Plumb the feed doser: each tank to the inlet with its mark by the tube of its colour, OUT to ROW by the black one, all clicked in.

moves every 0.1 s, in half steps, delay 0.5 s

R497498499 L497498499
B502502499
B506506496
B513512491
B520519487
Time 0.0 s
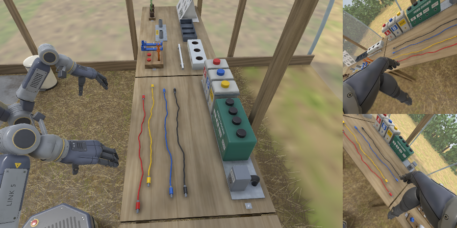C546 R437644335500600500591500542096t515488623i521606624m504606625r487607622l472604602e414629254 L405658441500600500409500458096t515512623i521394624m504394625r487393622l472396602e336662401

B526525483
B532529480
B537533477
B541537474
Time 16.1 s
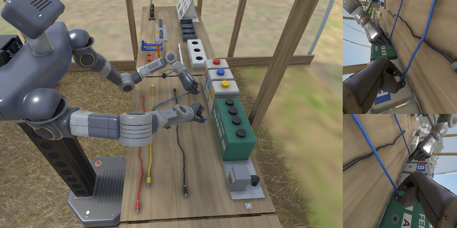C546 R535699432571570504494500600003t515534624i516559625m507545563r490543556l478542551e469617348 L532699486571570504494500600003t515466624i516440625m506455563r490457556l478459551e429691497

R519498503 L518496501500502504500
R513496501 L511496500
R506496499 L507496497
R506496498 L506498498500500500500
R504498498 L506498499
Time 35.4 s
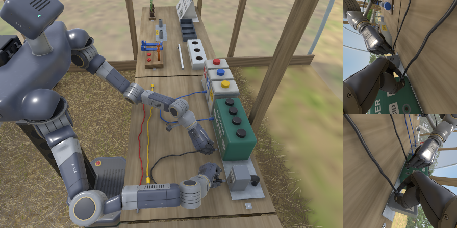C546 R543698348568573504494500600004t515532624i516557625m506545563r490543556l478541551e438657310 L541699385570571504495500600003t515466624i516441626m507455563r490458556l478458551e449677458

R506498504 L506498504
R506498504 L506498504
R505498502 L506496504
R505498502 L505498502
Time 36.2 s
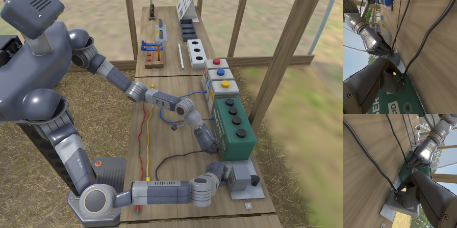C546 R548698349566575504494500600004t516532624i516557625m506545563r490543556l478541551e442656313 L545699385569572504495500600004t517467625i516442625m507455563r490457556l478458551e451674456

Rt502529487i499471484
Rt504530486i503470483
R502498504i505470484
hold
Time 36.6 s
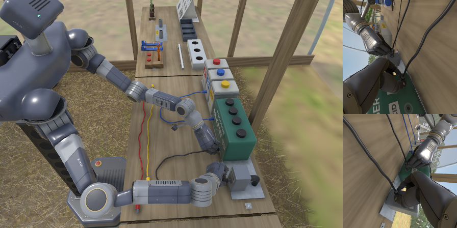C546 R548698348566575504495500600003t517533624i522557626m506545563r490543556l478541551e443656313 L545699385569572504495500600004t518467625i516442625m507455563r490457556l478458551e451674456

Lt498483494
L497498503
L493498503
L491500499
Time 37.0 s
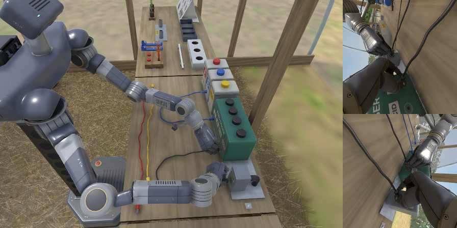C546 R548698349566575504494500600002t515534623i516557625m506545563r490543556l478541551e443656313 L545699385569572504495500600004t518467624i517442625m507455563r490457556l478458551e451674456

L492498497
L497496497
L502498499
L503498503
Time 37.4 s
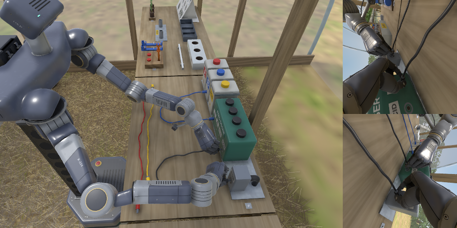C546 R548698349566575504494499600002t516534623i516557625m506545563r490543556l478541551e443656313 L545698385569572504495500600004t516467624i517441625m507455563r490457556l478458551e451674456

L506498504t503483494
L506498504
R501498502 L508498503
hold
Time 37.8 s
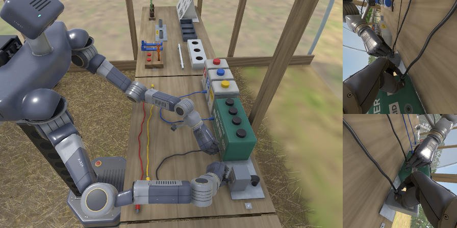C546 R548698349566575504494499600002t516534623i516557625m506545563r490543556l478541551e443656313 L544698385569572504495500600004t515466624i517441625m507455563r490457556l478458551e451674456

L507498506
hold
hold
L498498505
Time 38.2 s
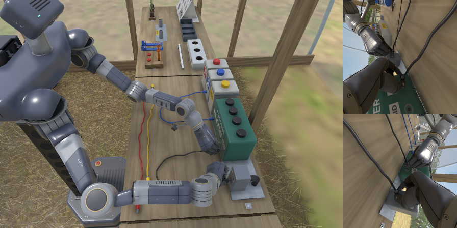C546 R548698349566575504494499600002t516534623i516557625m506545563r490543556l478541551e443656313 L545698384569572504495500600004t516466624i517441625m507455563r490457556l478458551e451673455

L491498504
L492500506
L495502509
hold
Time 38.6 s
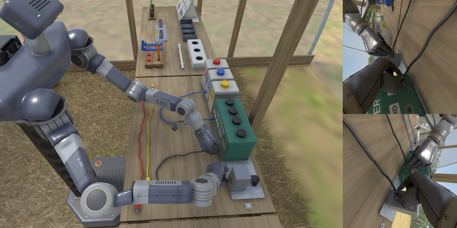C546 R548698349566575504494499600002t516534623i516557625m506545563r490543556l478541551e443656313 L545698384569572503495500600004t517466624i517441625m507455563r490457556l478458551e452673455

L502500504
L505498502
L505498502
L505498502
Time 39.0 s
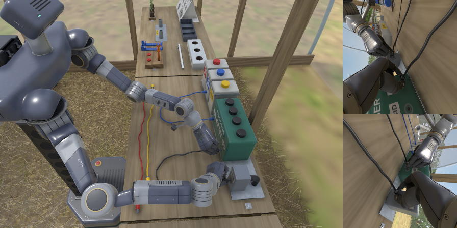C546 R548698349566575504494500600002t516534623i516557625m506545563r490543556l478541551e443656313 L544699385569572504495500600004t516466624i517441625m507455563r490457556l478458551e451675456

L506498504
Rt502529487
hold
hold
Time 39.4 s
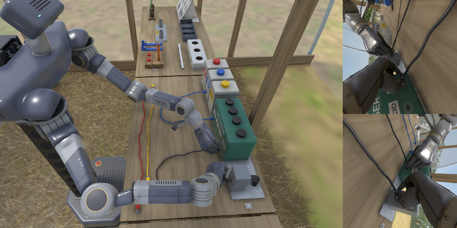C546 R548698349566575504494500600002t516534623i516557625m506545563r490543556l478541551e443656313 L546699386569572504495500600004t516466624i517441625m507455563r490457556l478458551e451674456

R503498503 Lt503474490i503524490l500501501
R507498501 L503498503t504468485i505530485
R513498501 L509498505t504467485
R518498501 L515498504i505530484
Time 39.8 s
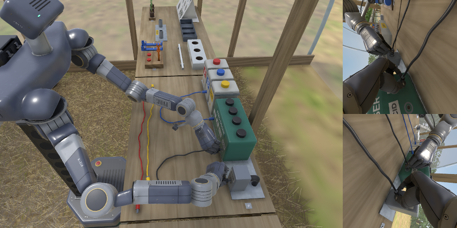C546 R548698349566575504494500600002t516534623i516557625m506545563r490543556l478541551e443656313 L546699385569572504495500600004t516466624i517441625m507455563r490457556l478458551e452673456

R518498501 L518500505
R517498499 L516500506
hold
L512500508
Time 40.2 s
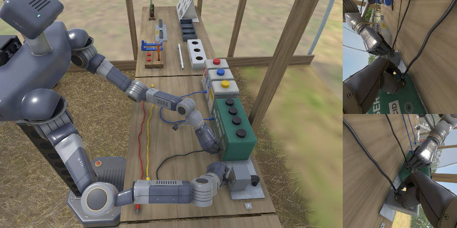C546 R549698349566575504494499600002t516534623i516557625m506545563r490543556l478541551e444656314 L546699385569572504495500600003t517466624i516442625m507455563r490457556l478459551e452673456

hold
hold
R508500499t500523491i504476489 L505500507499500498500t500475490i504523490
R502498499499500494500t499508498i501492497 L499498503500500496500t500491497i501508497
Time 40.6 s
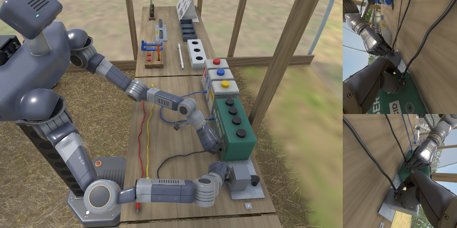C546 R550698349566575505494499600002t517534623i516557625m506545563r490543556l478541551e446655315 L547698385569572503496500600003t518466624i516442625m507455563r490457556l478459551e453671455

R497500499500498489500t500499500i500501500 L497500503501502491500t500501500i499499500
R496502500500498485500t500498500i499502500 L493502503499504487500t500502500i499498500
R487504499502496480500t500497500i500503500e471526488 L485502504500504485500t500503500i499497500
R478504499502494475500i499502500 L478504505501504482500
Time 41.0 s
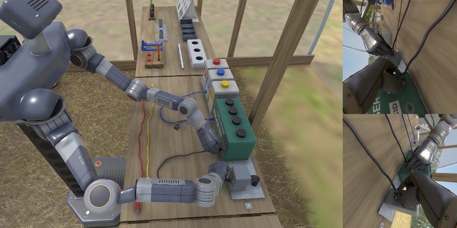C546 R550698349566575505494499600002t517533623i517557625m506545563r490543556l478541551e445655315 L547698385569572503496500600003t518466624i516442625m507455563r490457556l478459551e453671455

R473504498501494478500 L475502502500506480500
R478502499500494480500t499500500i499502500m500500502r500499502l500499502 L477502503499506483500t500501500m500500502r500501501l500501501
R487500501m500497504r501497503l500499504 Lt498501500m500499504r500500503l501501504
R496500502500498496500t498500501i500502500m500499507r500498506l500499503 L496500502m499501505r500501504l501501503
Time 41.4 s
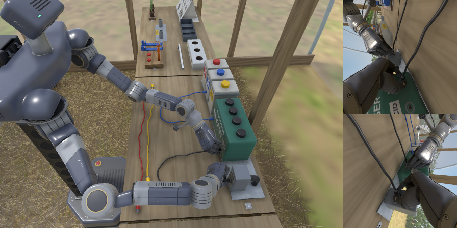C546 R549698349573568507491499600007t517531624i516560625m506545563r490543556l478541551e440659313 L547699386575566501498500600007t518468624i516438625m507455563r490457556l478459551e450676458

Rm500500504r500499504l501499505 Lm499502508r500503504l501502504
Rm500500503r500500503 Lt499500500i500499500r500502505l500501504
Rt499504500i500495500m500500506r500500505l501499504 L496498502t499496500i501504500m500501506r500501506l500501505
R494498502501500502500t499506500 Lt499495500
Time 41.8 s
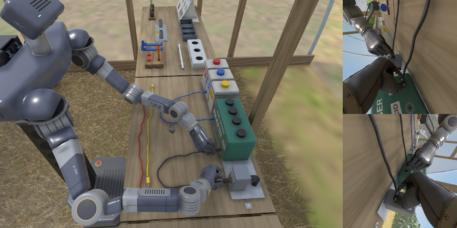C546 R545699348581557510488500599008t517530624i515562625m507544564r490541558l478540553e433666312 L543699386582557499502500600009t518470624i515437625m507455565r490458557l478460553e445682461

Rt500506500i501494500l500500502 L498498501
R497500503t500505500i501494500 Lt499496500i500505500
Rt500501500i500494500 Lt500496500
Rt500506498i500495498 L499498503499500498500t500501500i500504500
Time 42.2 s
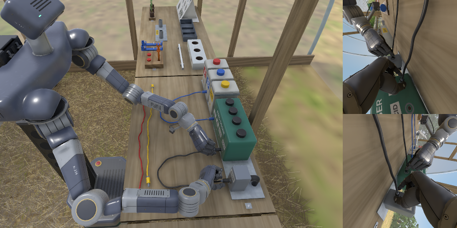C546 R546699348582557510487500599007t515530625i515563626m507543570r490540563l479539558e433666312 L543699385582558499502500600008t516469624i515437625m506457573r490460564l478461558e445682461

Rt501516494i502487494m500500498r500500498l501500498 Lt500498499i500501499
Rt502523492i504481491m500500497r500500497 Lt500492497i501507497m500500499r500500499l501499499
Rt502518494i503484494m500500497l501500497 Lm500500497r500500498l501499498
Rt501518494i502483493m500500497r500500497 L496498502r500500497
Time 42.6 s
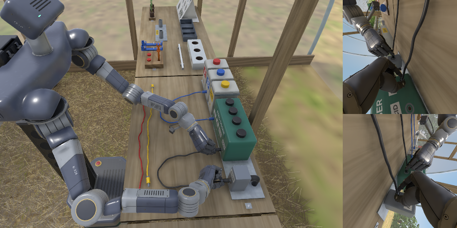C546 R545699348581557511487500599001t515534625i516557626m507543574r490540566l478539560e433666312 L543699385582558499502500600000t515465625i516443626m506457574r490460566l478461560e445682460

Rt501519493i499482492m500500497r500500497l500500498 Lt500492498i501507498m500500497l500500498
R499496503t502520493i502480492m500500497l500500498 L501498502t500491497i501509497m500500497r500500497l500500498
R503494503t502521492m500500497r500500497l500500498 L503496501t501489497i502510497m500500497r500500497l500500498
R507494501t502522491i504479491m500500497l500501498 L506494504t501488496i502511496m500500497l500500498
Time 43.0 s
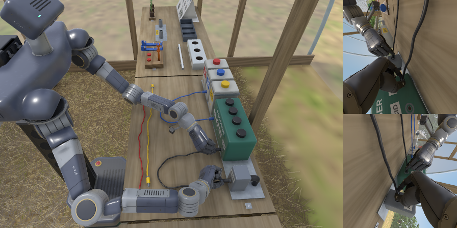C546 R545699348581557510488500599000t516537624i520556626m507543572r490540564l479539558e433666312 L543699385582557499502500600000t516464624i516444625m506457573r490460565l479461559e445682461

R513494501t502524490i504478490m500500497r500501498l500501498 L511496506t501487496i502512496m500500497r500500497l500499498
R518496501 L518496505t500486495i502513495m500500497l500499498
R522496499t502525490i504476489m500501498r500501498l500501498 L523496508t500485495m500500497r500499498l500499498
R526498500t501526489i503475488r500501498 L526498510t499487496i502512496m500499498l500499498
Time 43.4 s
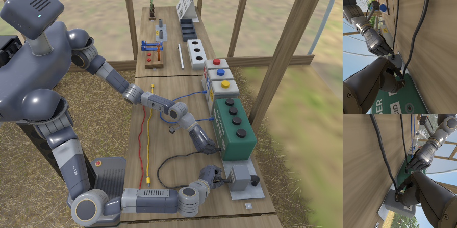C546 R545699348581558511487500599000t515537625i516555626m507543568r490540561l479539555e433666312 L543699385582557499502500600000t516464624i516444625m506457570r490460562l479460556e445682461

R529500501 L530498513t498493498i501506498m500499500l500500499
R532500499t501527488m500501498r500501499l500501499 L532498514t497494498m500500502r499500501l501501501
R535500500 L536500513i500506498m500501503r499500502l501501502
R535500500 L531504511m500501503r500500503l500501502
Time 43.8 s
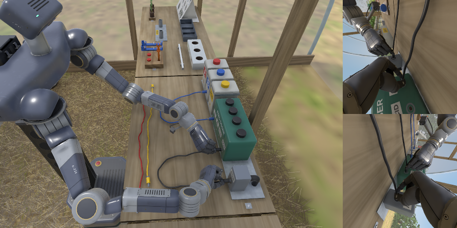C546 R546698348581558511487500599000t517537624i518555626m507544565r490541558l478541553e435665313 L544699385582558498502500600000t518464624i517445625m506456566r490459559l478459554e447681460

R532504497499504498500t500526489r499501499 L532502514
hold
R528506499 L530502513
R520506500 L520504511
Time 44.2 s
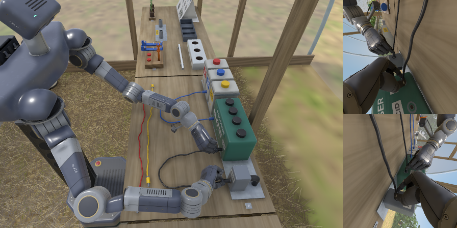C546 R547698348581558512486499599000t518538624i518555626m507545563r490542557l478542551e438665314 L545698385582558498503500600000t519463624i517444625m506456567r490459559l479460554e448679460

R512506502 L512504508
R502504504e488500492 L502504506
R493504505 L495502504
R493504505 L493502503
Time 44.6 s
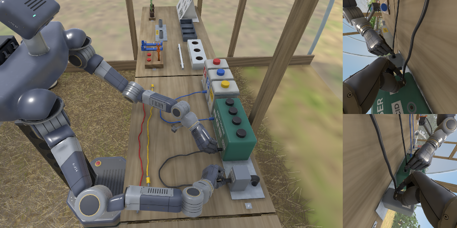C546 R547698348581558511487499599000t519538624i518555626m507545563r490543556l478542551e438665314 L545698385582558498503500600000t519463624i517444625m506457569r490459561l478460555e448679460

R492502506 L493502503
L493502503t499493498i501508497m500500501l501500501
Lt500492498i502509497
Lt501491497i502511496m500499500l501500500
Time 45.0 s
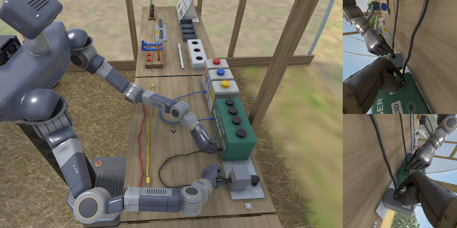C546 R547698348581557510488500599000t517538624i517555626m507545563r490543556l478542551e435665312 L545699385582557498502501600000t517463624i516443625m506457569r490459561l478460555e447681460

Lt501490497i502512496m500499499r500500499
L494498501l500499499
R491500504t500516493i502484492m500500502r500499502l501499501 L492496501t500496498i501506497m500500501r499500500l500500501
R488496503t499498498i499502498m500498506r500499504l501499503 L489494500t500507500i500494499m500500502r500500502
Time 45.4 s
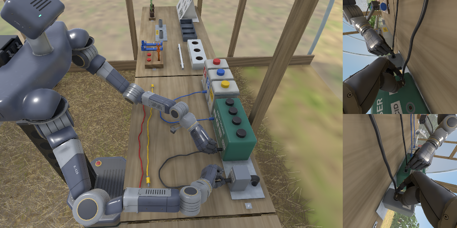C546 R547698348581557510488500599000t517538624i517555626m507545563r490543556l478542551e434665312 L544699386582557499501500600000t515463624i516443625m507457570r490459562l479460556e446682461

R486492504t499485500i499515500m500499510r500498508l501497506 L487490501t500515501i499486500l500501504
R482484503t500483500i499518500l501498506 L484482503t500516501i499484501m500500502r500500502l500501504
R478476501500502500500t500485501m499500505 L480474509500496500500t500510501i499489501m500500502r500500502l500500502
R477470501502508499500t500494500i499506500r500500502l500500502 L478470514500492500500t500504500m500500502r500500502l500500501
R477472503507518497500i500501500m500500502r500500502l500500502 L476472519499482503500m500500502
